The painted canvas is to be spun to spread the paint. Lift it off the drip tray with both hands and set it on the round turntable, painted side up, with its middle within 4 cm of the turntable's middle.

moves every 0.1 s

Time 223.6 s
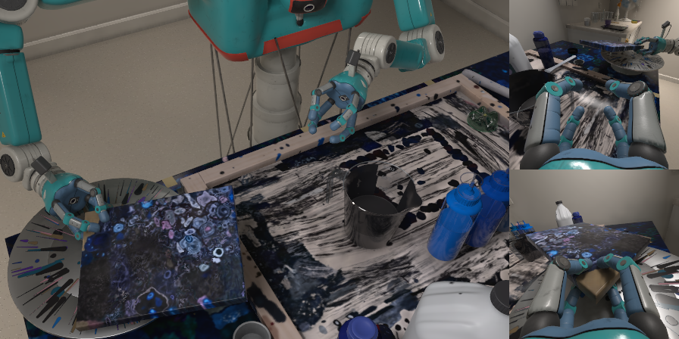C547 R434671379576510436459583463019t500487620i515500621m500519622r481500622e392608456 L534660428447527420432430521048t500531623i531500623m500469623r470500623e605675521

R481500503502501499500e506492492 L506497504
R482501504e507492492 L506497504
R480500504502501499500e508493490 L506498504
R476500508t500520487i469501476m500466475e507493492 L507497505
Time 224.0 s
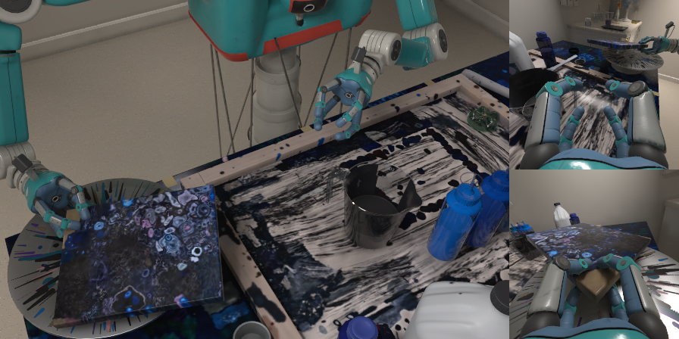C547 R426670380576509435459583463019t500487620i515500621m500519622r481500622e395604452 L537660429447527420432430521048t500531623i531500623m500469623r470500623e607675522

R472500512502501500500e506494493 L509496506
R473501515502501500500e503496497 L509496506
R477501516502502500500 L508496505
R480501517 L507497504
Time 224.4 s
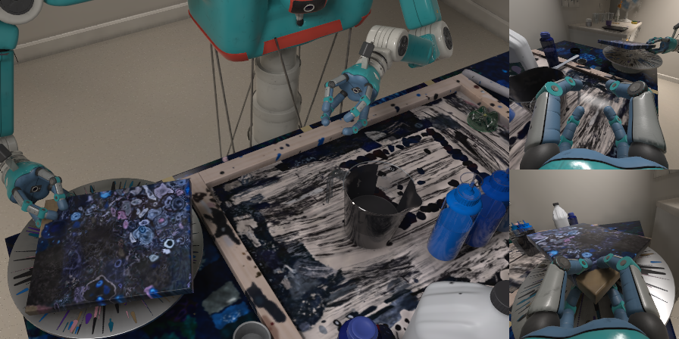C547 R416670386574509434458583464019t500487621i515500621m500519622r481500622e396602451 L541658432447527420432430521048t500531623i531500623m500469623r470500623e611675524

R483501516 L507497504
R488501513 L505498504
R492501511502501499500 L504498503
R496500507
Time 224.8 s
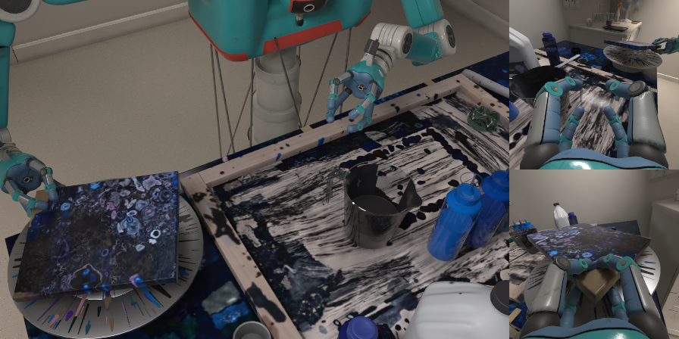C547 R411671391573509433457583465019t500487621i515500621m500519622r481500622e395602453 L543658433447527420432430521048t500531623i531500623m500469623r470500623e613675526

R498500503
L500499500
hold
hold
R500500501503499501500
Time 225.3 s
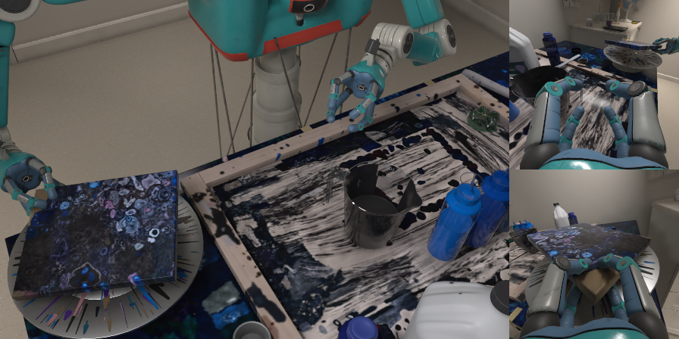C547 R410671391573509433457583465019t500487621i515500621m500519622r481500622e395602453 L543658433447527420432430521048t500531623i531500623m500469623r470500623e613675526

R500501501503499503500
R500502500503499507500
R500504500503499509500i469501477m500466474r533501476
R500505500503499510500
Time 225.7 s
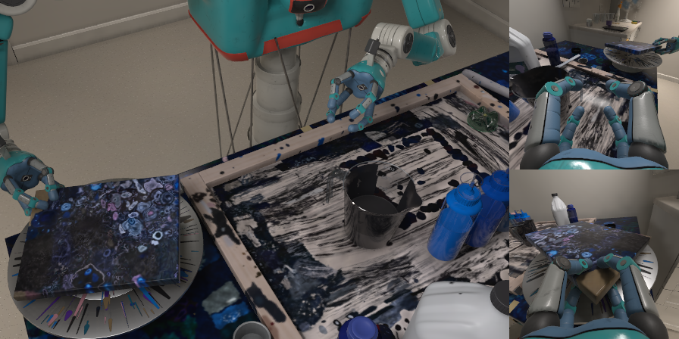C547 R410672391573517434450579464019t500487620i515500621m500519622r481500622e394600455 L543658433447527420432430521048t500531623i531500623m500469623r470500623e613675526

R499506500504499511500
R499506500505499510500
R499506500505499509500
R500506500504500509500
